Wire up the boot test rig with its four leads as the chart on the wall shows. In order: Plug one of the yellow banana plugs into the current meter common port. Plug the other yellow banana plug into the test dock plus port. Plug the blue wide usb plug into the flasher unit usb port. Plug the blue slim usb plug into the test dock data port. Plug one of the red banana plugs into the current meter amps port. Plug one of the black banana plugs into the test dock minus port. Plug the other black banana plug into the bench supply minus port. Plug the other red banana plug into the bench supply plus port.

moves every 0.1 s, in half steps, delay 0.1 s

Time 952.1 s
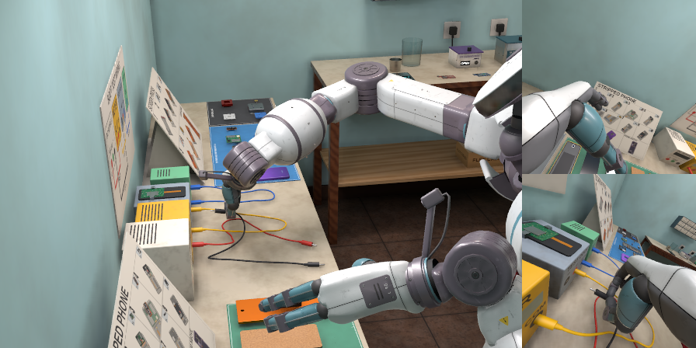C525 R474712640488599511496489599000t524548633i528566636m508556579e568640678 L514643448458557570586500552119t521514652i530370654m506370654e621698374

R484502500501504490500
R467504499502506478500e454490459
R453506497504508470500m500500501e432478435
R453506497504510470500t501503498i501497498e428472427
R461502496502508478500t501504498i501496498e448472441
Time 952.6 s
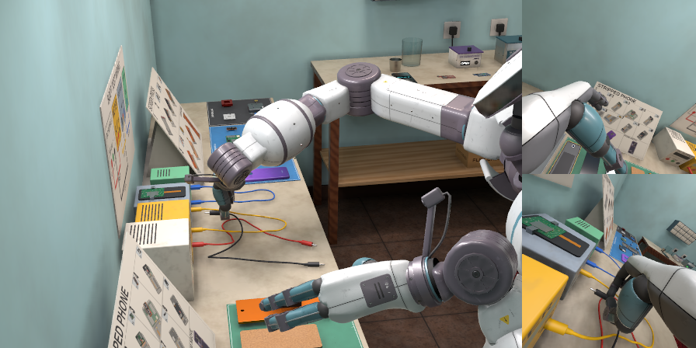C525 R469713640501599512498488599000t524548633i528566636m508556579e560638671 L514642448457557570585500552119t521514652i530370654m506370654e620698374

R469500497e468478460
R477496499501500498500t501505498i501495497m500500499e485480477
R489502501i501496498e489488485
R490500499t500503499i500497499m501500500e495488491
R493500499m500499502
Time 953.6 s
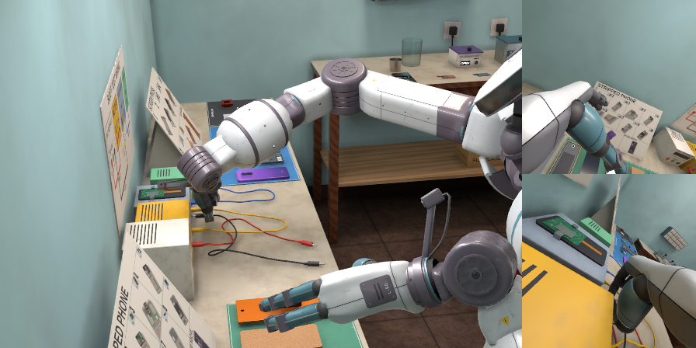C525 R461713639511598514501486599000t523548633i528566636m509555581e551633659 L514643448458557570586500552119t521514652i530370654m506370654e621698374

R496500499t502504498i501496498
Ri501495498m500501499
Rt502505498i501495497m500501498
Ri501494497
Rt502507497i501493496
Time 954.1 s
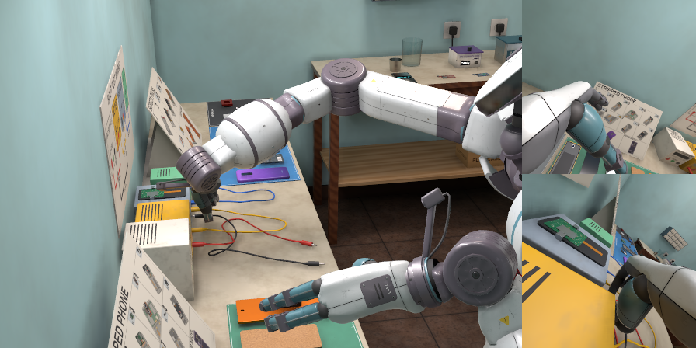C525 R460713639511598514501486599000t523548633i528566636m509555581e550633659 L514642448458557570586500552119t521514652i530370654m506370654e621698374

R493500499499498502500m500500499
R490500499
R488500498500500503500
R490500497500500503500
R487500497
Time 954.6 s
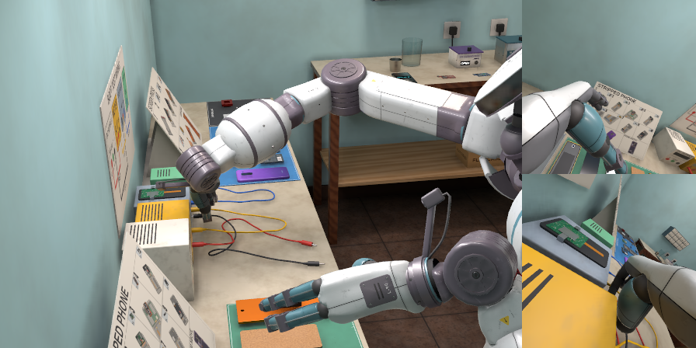C525 R459713639510599513500487599000t523548633i527566636m509556579e550633659 L514642448458557570586500552119t521514652i530370654m506370654e621698374

R487500497500498503500
R485500496500498503500
R485500496500498503500
R483500496500498503500
R485502496
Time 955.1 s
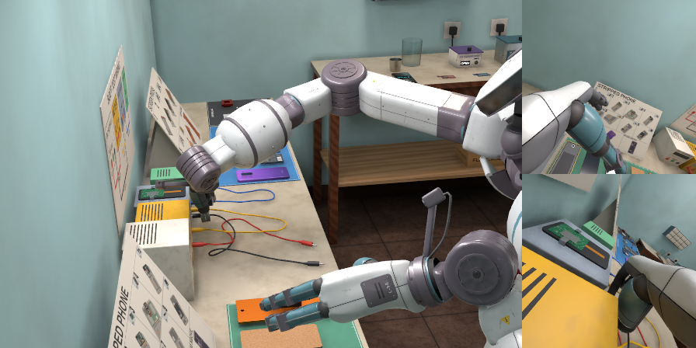C525 R458713639507599513500487599000t523548633i527567637m509556579e550633658 L515642448457557570586500552119t521514652i530370654m506370654e621698374

hold
hold
hold
R494500495
R498500496t502503498i501496497m500500503
R498500496t502496499i500503498m500499508
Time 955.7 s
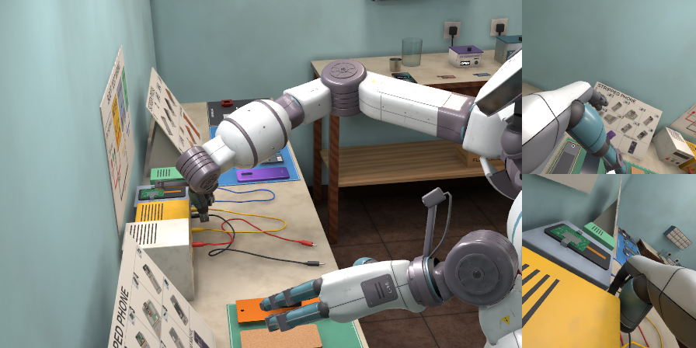C525 R457713639506599514500486599000t523549633i527568637m509556579e550633658 L515642448457557570586500552119t521514652i530370654m506370654e621698374

R498500496500500500500t501492500i499507499m500500510
Rt501491500i499508499
Rt501493501i499506500m500500507
Rt500498501
Ri500501500
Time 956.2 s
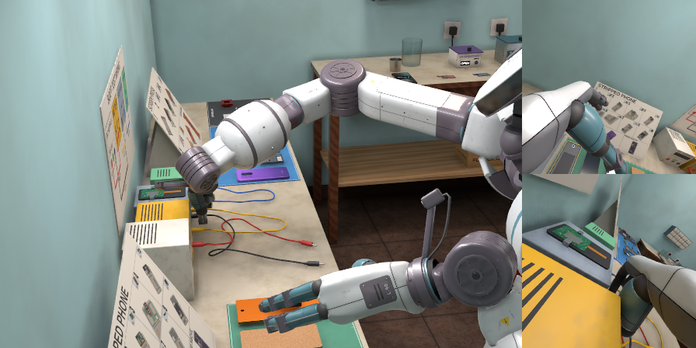C525 R457713638506599514500486599004t524541633i526576635m509555590e550633658 L514643448457557570585500552119t521514652i530370654m506370654e621698374

Ri500499500
hold
hold
R509478495t500499499i500501500
R522458490500496500500i500501500
R536450478497476503500e537460537 Le498500499
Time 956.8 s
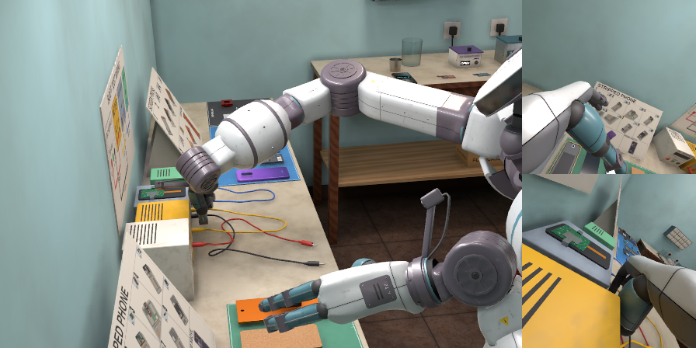C525 R458712638506599514500486599004t524540634i526576635m509555593e551633659 L514643448458557570586500552119t521514652i530370654m506370654e621698374

R547462469497454503500e555458556
R551474464496440505500e565466562
R548486465495438503500
R541492467495438503500
R540500471493440502500
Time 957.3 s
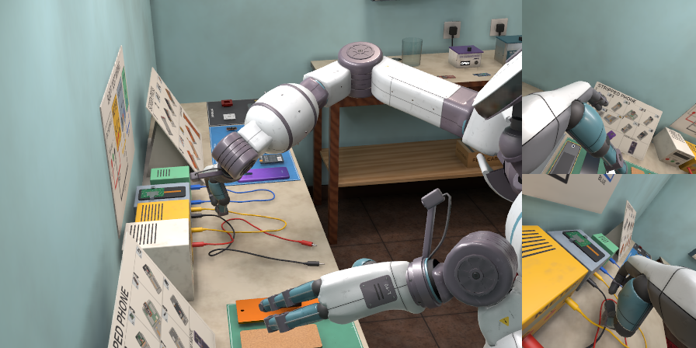C525 R468703631498599513464488593006t524540633i526577635m509555593e563624672 L514642448457557570586500552119t521514652i530370654m506370654e620698374

R536500473493440502500e573502559
R535500474493438502500e574502555
R532500475493438502500e576506553
R532504475492438501500e575516550
R531502476492438501500e575512545
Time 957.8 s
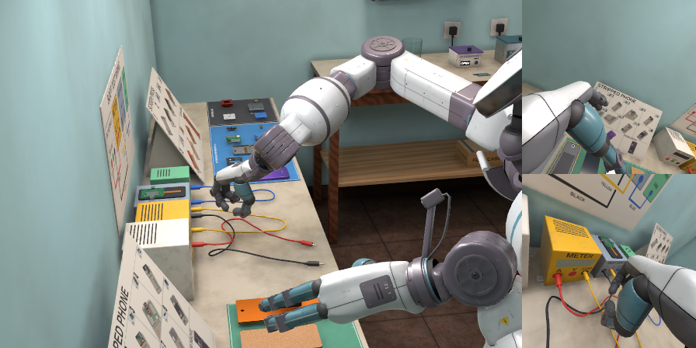C525 R477703623492600506422490562006t524540633i526577635m509555593e580625685 L514643448458557570586500552119t521514652i530370654m506370654e621698374

R529504478493438499500
R529502478493438499500
R526498478493438499500
R528502479491438498500e553506524
R526500478491440498500
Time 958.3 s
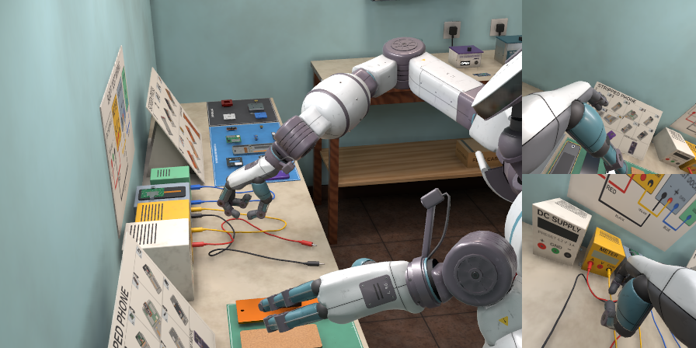C525 R484704617493600497401493514006t524540633i526577635m509555593e597629695 L514642448457557570586500552119t521514652i530370654m506370654e620698374

R525500477493440496500
R525504477494438495500
R525502477494438495500
R525502477494438495500
R526502475494440495500e490508497
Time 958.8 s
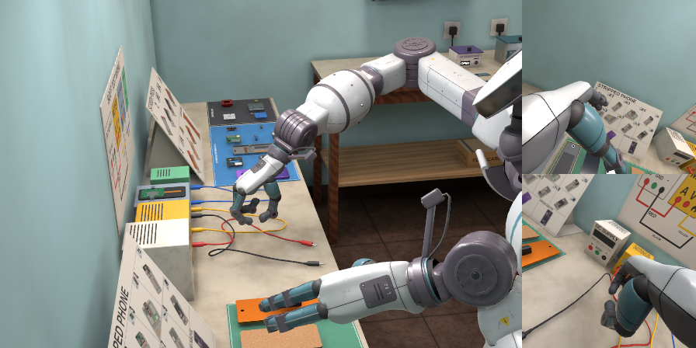C525 R492704610500600490407496463006t524540633i526577635m509555593e603629698 L514643448458557570586500552119t521514652i530370654m506370654e620698374

R527502473495440493500
R529502469497438495500
R531504469498438493500
R534504466498438493500e456518484
R539504463499438492500e453512481 Le497502497
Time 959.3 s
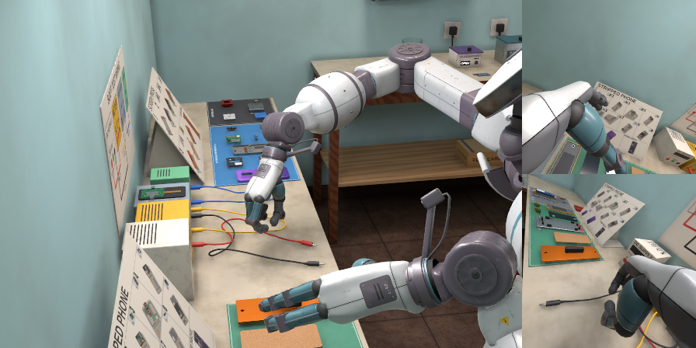C525 R500704603509599491439498421006t524540633i526577635m509555593e599633696 L514643448458557570586500552119t521514652i530370654m506370654e621698374

R544508456499442492500e456508481
R550512453501450493500
R545524462500468494500
R536532476
R520522488
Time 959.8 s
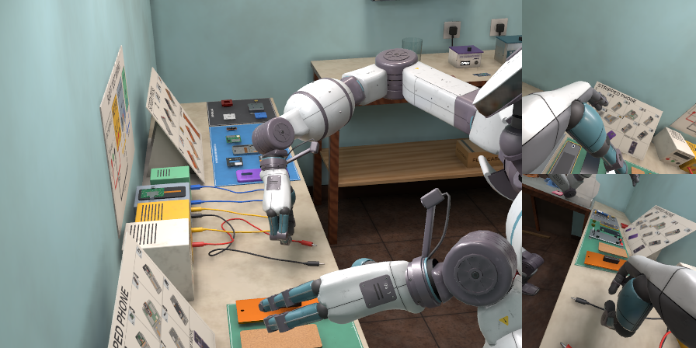C525 R512707593517599496478500402006t524540633i526577635m509555593e590636692 L514643448458557570586500552119t521514652i530370654m506370654e621698374

R509512495
R501504498500500500500
hold
hold
hold
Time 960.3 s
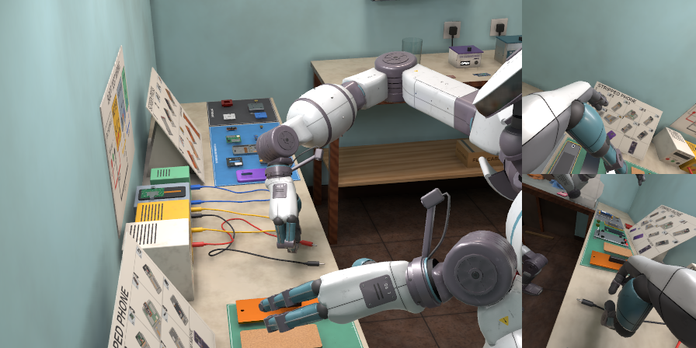C525 R515710592517598496480500402006t524540633i526577635m509555593e590637693 L514643448458557570586500552119t521514652i530370654m506370654e621698374

hold
R510512498
R521526497500498500500
R527540496e510510506
R524546497e507510504
R515546497 Le497502500
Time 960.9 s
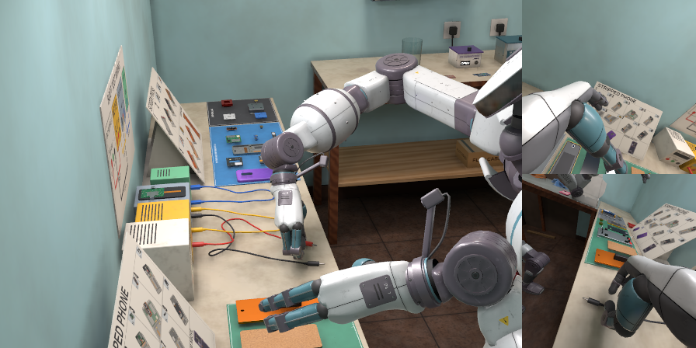C525 R518716591517598497480500402006t524540633i526577635m509555593e591639693 L514642448458557570586500552119t521514652i530370654m506370654e621698374

R507542498e497514500
R503534500500498500500
R498520499
hold
hold
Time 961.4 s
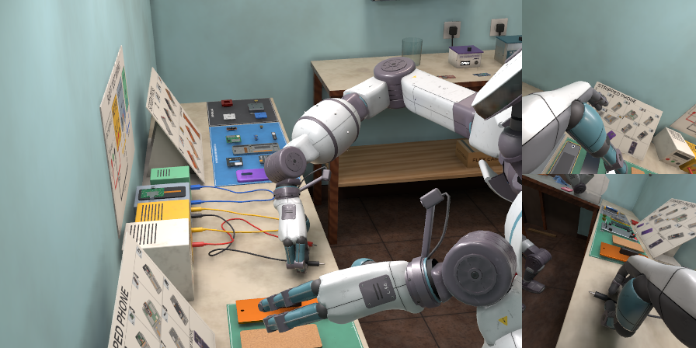C525 R520724591517598497481500402005t524540633i526577635m509555593e591642693 L514642448457557570586500552119t521514652i530370654m506370654e620698374

Rt500500501
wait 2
Rt500503500i500497500
Rt500504500i501495500
hold
Rt500503500i501495500
Rt500503500i500495500
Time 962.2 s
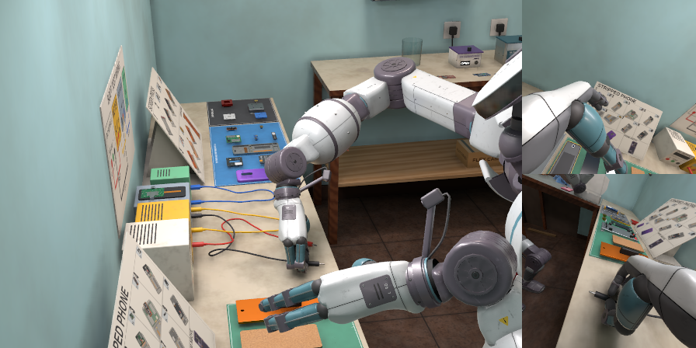C525 R520724591517598497481500402000t524543633i527573635m509555593e591642693 L514643448458557570586500552119t521514652i530370654m506370654e620698374

Ri500495500
R500502500t500503500i500495500
Rt501502499i501497498m500500499
Rt502513493i503487492m500500496
Rt503521488i504480487
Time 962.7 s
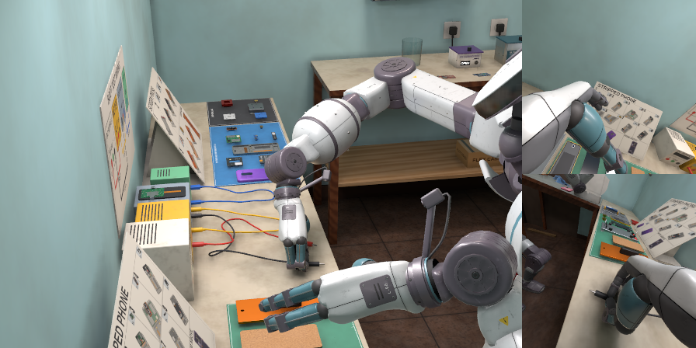C525 R520724591517598497481500402000t524545633i527567635m509555593e591642693 L514642448458557570586500552119t521514652i530370654m506370654e620698374

Rt503518491i503484490m500500496
Rt502515493i501487492m500500496
Rt502512495i502489494m500500496
Rt502511495i502490495m500500496
Rt502512494i502489494m500500496
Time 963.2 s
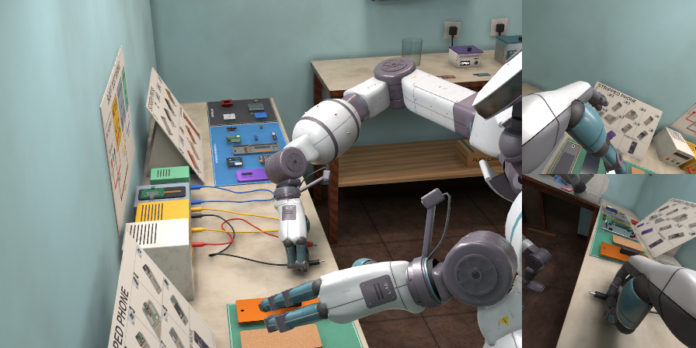C525 R520724591517598497481500402000t524547632i528566635m509555586e591642693 L514642448458557570586500552119t521514652i530370654m506370654e620698374

R500498500t502513494i502488493m500500496
R497482500m500500496
R491464498500504500500t501510495i499490495
R483458499500524503500t501506497i496494497m500501497
R478466498500546503500t502504498i497496498e531470513
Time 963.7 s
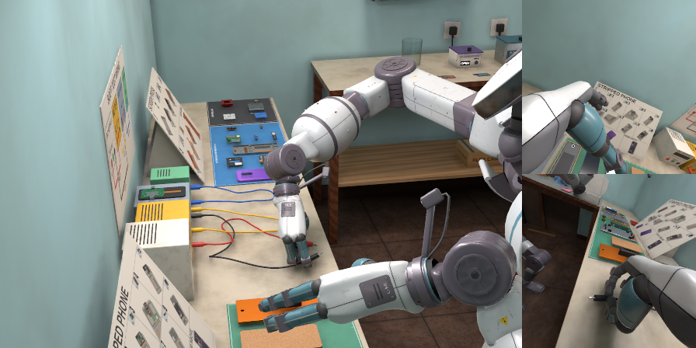C525 R519721591517598496480500402000t523548633i532565635m509555580e591641693 L514643448458557570586500552119t521514652i530370654m506370654e620698374

R478476498500560503500t504503499i501497498m500500501
R478480498500562503500m500499504
R478488498502562504500m500499505
R480490496502560504500e517468504
R481490495502560504500t502505498i500496498m500500502e510482503
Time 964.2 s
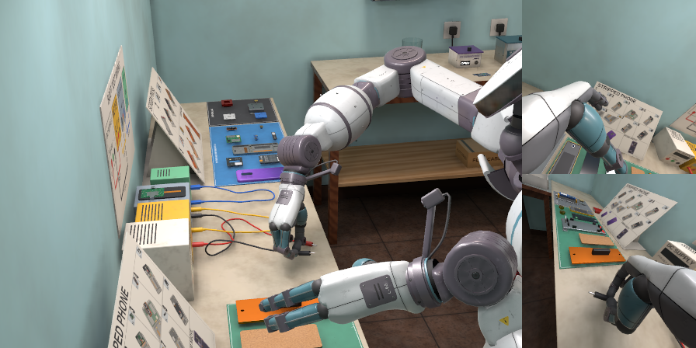C525 R513715590512599491438500421000t522547633i528565635m509555582e598634696 L514643448458557570586500552119t521514652i530370654m506370654e620698374

R483490496503558503500e506504502 Le498498499
R484492497503560503500t503506498i501495498
R483492499503560503500i501494497m500500499
R481494497505562504500t503507497
R481494495506562502500
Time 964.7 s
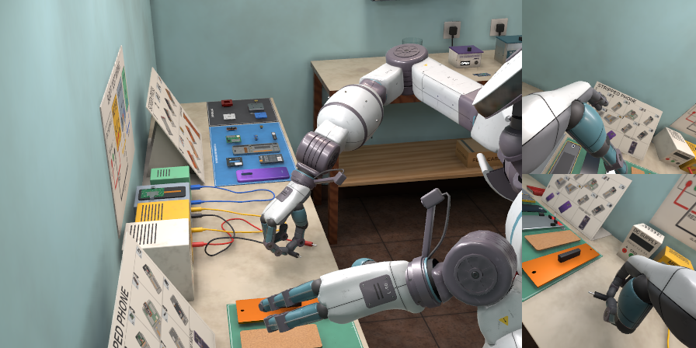C525 R509713589505599488408501462000t522547633i528565636m509555584e598634696 L514642448458557570586500552119t521514652i530370654m506370654e620698374

R482494493504562501500t503508496i502493496m500501498e448496475
R483494496504562501500e440490468
R481494497504562501500t503509495i502492495m500501497e433488462
R483498496506562500500
R481496495507560498500
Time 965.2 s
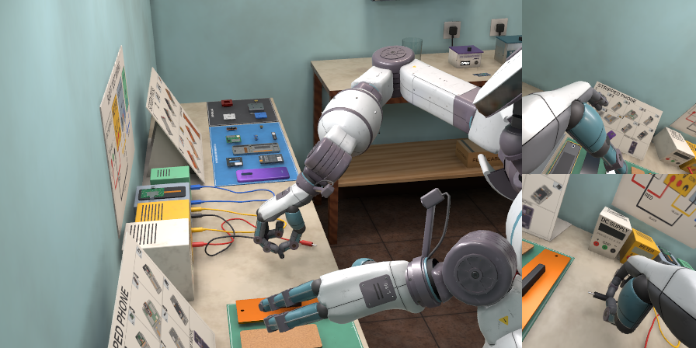C525 R504711588499599490401500514000t523547633i529565636m509556581e586633690 L514643448458557570586500552119t521514652i530370654m506370654e620698374

R480494493507560498500e419490445
R480494496505562497500e421488442
R480496496505562497500e422474434
R478496495505562497500t502510495i500491495m500500499e424474431 Le503500503
R478496495505562497500e429486432
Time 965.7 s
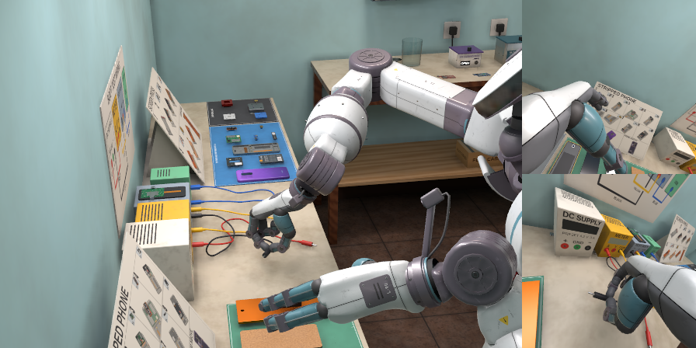C525 R499710588496600494422501562000t523547633i530565636m509556580e568630677 L514642448458557570586500552119t521514652i530370654m506370654e620698374

R478500495504562495500e435498435
R475498495504560495500e439486433 Le501500498
R474496494504560495500e444458424 Le501496498
R471496494502560494500e449444421
R461494493502556494500e453450422
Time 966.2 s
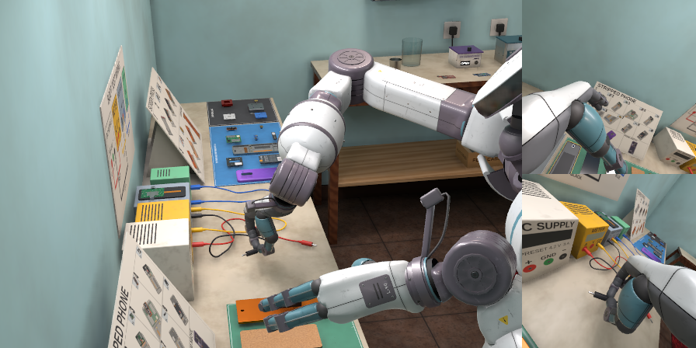C525 R493709587497600498463501593000t522547633i528565636m509556579e553626661 L514643448458557570585500552119t521514652i530370654m506370654e621697374

R451500493502548494500e456464424
R448510493503530497500e466468435
R454518493e476482454
R471518497
R486508498
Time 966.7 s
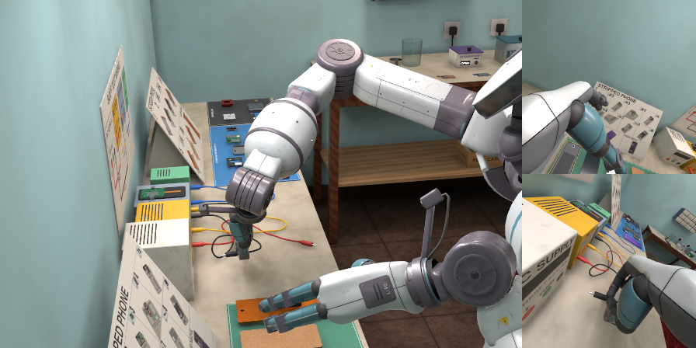C525 R482711585499600500496500600000t522547633i528565636m509556579e544617644 L514643448458557570585500552119t521514652i530370654m506370654e621697374

Rt503507496i501494496m500500499
R498500499t503505498i501496498
hold
hold
hold
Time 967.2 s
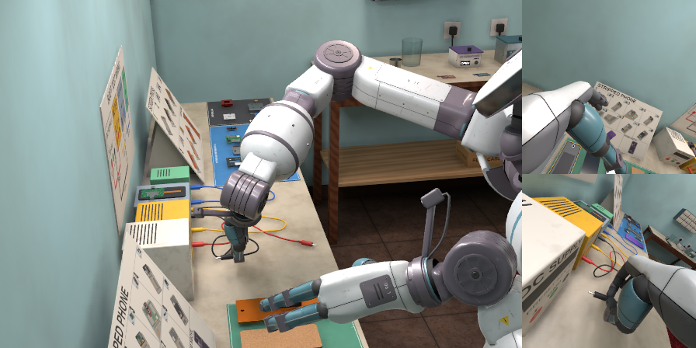C525 R480712585499600500496500600000t523547634i528565636m509556578e543617643 L514643448458557570586500552119t521514652i530370654m506370654e621697374

hold
hold
R484504500500508497500
R469506500500514494500t502505498m500500501
R454508498501520493500m500500502
R452508499501520493500
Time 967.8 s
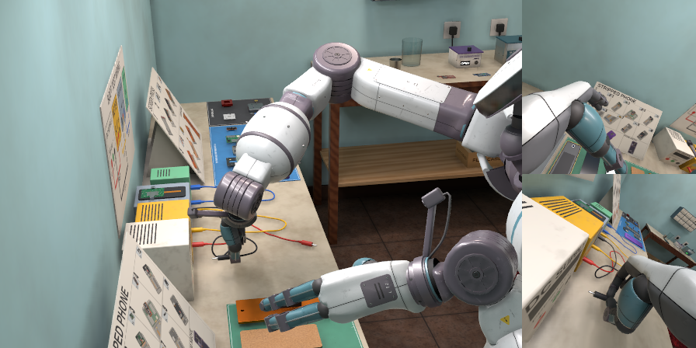C525 R478712585501600500500500600000t523547634i528565636m509556578e542619641 L514642448457557570586500552119t521514652i530370654m506370654e621697374

R457506498501514496500t502506497i501495497e477514459
R467502499501506498500m500500499e485508474
R478498498t502507497i501494497e493500484
R487498500t502505498i500496498
R493502499500500500500t502504498i500497498m500500501
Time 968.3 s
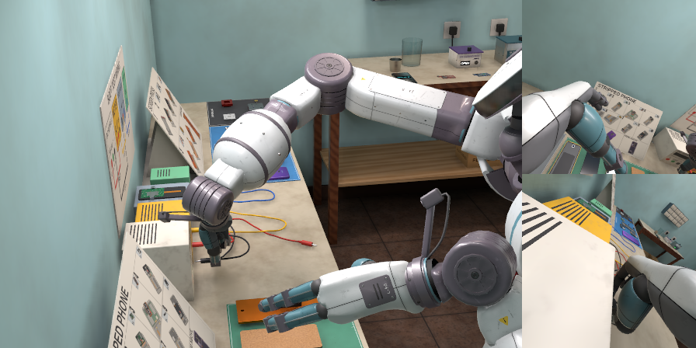C525 R468713584505600501510499599000t523547634i528565636m509556579e537622633 L514642448457557570586500552119t521514652i530370654m506370654e621697374

R493500499m500499502
R493500499m500499503
R493500499
R493500499
R493500499
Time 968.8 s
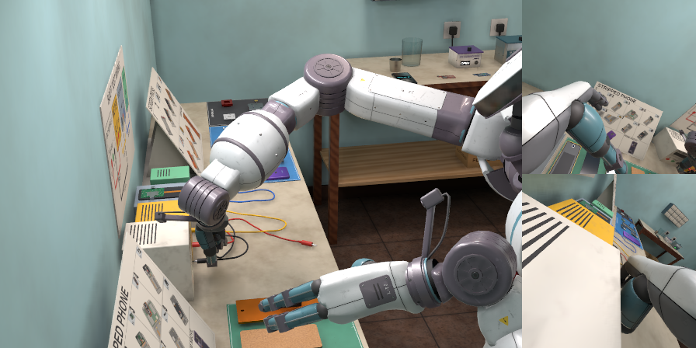C525 R467713584505600501510499599000t523547634i528565636m509555582e537622632 L514643448458557570586500552119t521514652i530370654m506370654e621697374

R493500499t502505498i501496498
R494500500t502506497i501495497m500501498
Ri501494497
Rt502507497m500501498
Ri502493496m500500498
R494500500
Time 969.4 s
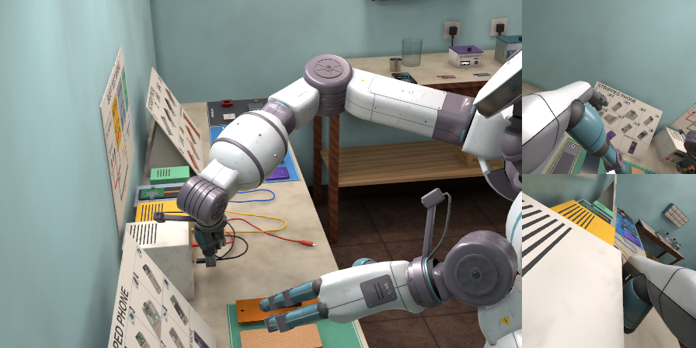C525 R466713584505600501510499599000t522547634i528566636m509556580e536623632 L514642448457557570586500552119t521514652i530370654m506370654e621697374

R490500499500500503500i501493496
R488500498499500504500
R487500497
R487500500499500504500
R484500500
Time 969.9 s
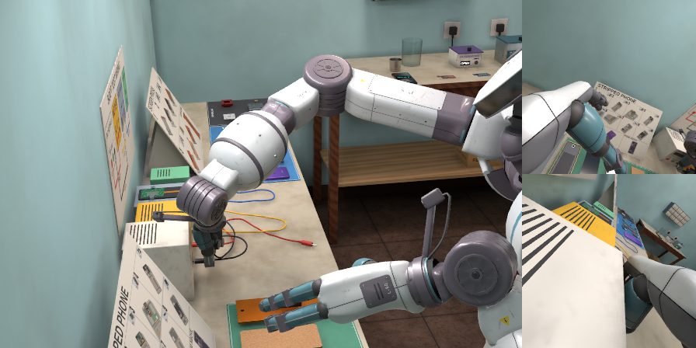C525 R465713583503600500510499599000t522548634i528566636m509556579e536623631 L514642448458557570586500552119t521514652i530370654m506370654e621697374

R483502499499500504500
R481502497499500504500
R483500496
R486500498500500503500
hold
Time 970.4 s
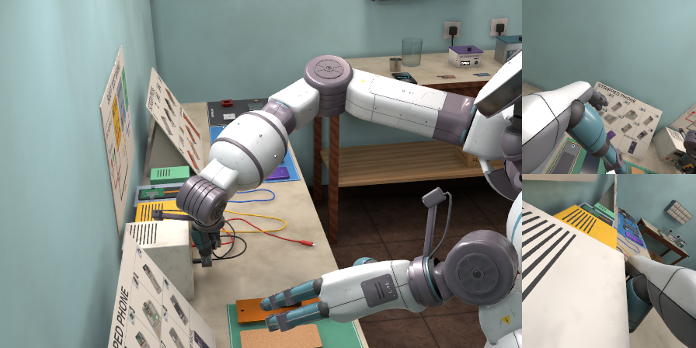C525 R463713583500600500510500599000t521548634i527567637m509556579e536623631 L515642448457557570586500552119t521514652i530370654m506370654e621697374

hold
R491500498
Rt503505497i501493496
R496500499t501502499i500498499
R498500499t500499500i500501500
hold
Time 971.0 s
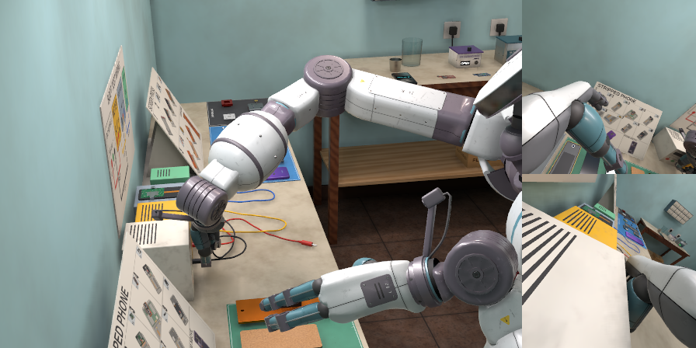C525 R463713583499600500510500599000t521548634i527568637m509556579e536623631 L514642448457557570586500552119t521514652i530370654m506370654e621697374

Rt500498500i500501500
Rt500498500i500501500
Rt501496500i500503499
R500502500t502492500i499507499m500499504
Rt502492500i499509498m500500507
Rt502496500i499505499m499501509
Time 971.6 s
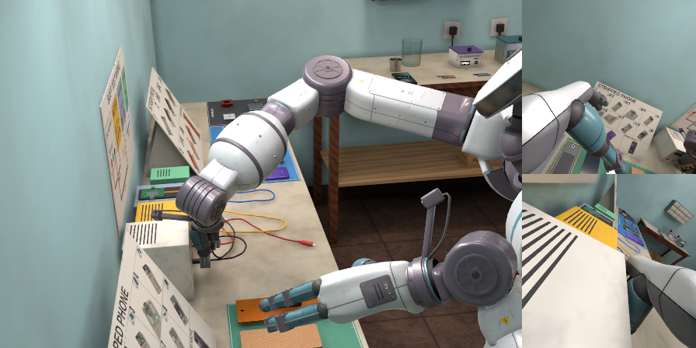C525 R462713583499600500510500599000t522544633i527572636m509555579e536623631 L514643448458557570586500552119t521514652i530370654m506370654e621697374

Rt502500500i500501500m499500508
Ri500498500m500499506
Rm500500503
Rm500500502
Rm500500502
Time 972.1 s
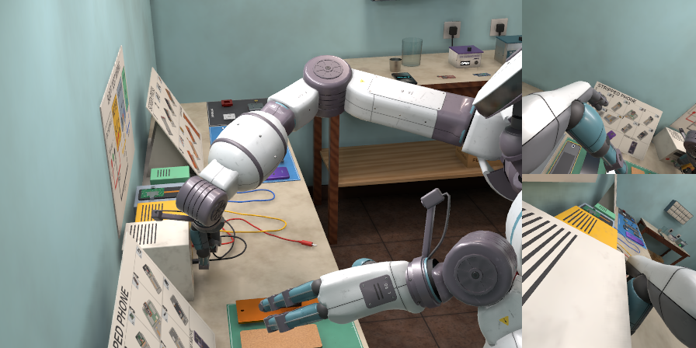C525 R462713583499600500510500599004t524540633i526576636m509555591e536623631 L514643448458557570586500552119t521514652i530370654m506370654e621697374

hold
R504488501t500499500i500501500
R512466502m500500501e509474508 Le500502500
R522448508500488500500e522458526
R532444514500464503500e537448549
R542458522500446503500e550452571
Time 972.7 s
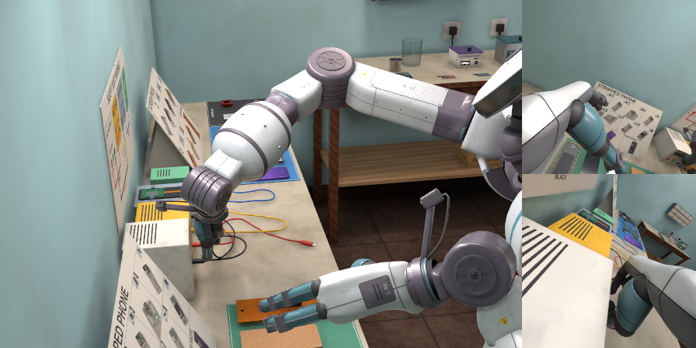C525 R465706584499600500505500600006t524540633i526577636m509554593e538619634 L514643448458557570586500552119t521514652i530370654m506370654e621698374

R543472526500440503500e557460579
R539484528497440503500e560474581
R535492527497438503500e564484585
R533498525497438503500e567492585
R533498525497440503500e570498585
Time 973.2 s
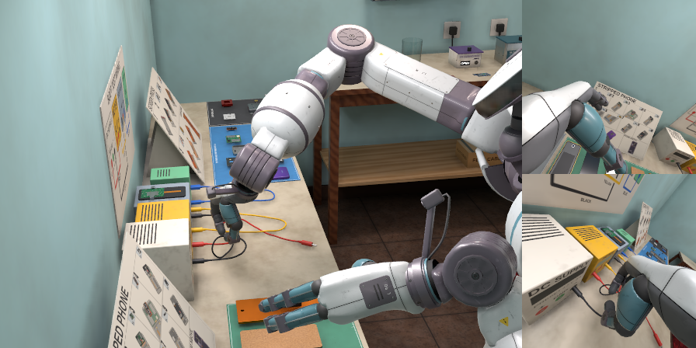C525 R475701590497600498454500589006t524540633i526577636m509554593e552610653 L514643448458557570586500552119t521514652i530370654m506370654e621698374

R533500525497440503500e572504582
R531502526495440503500e578514584
R529504524495438503500e583550594
R528504526495438503500
R528506526496440502500
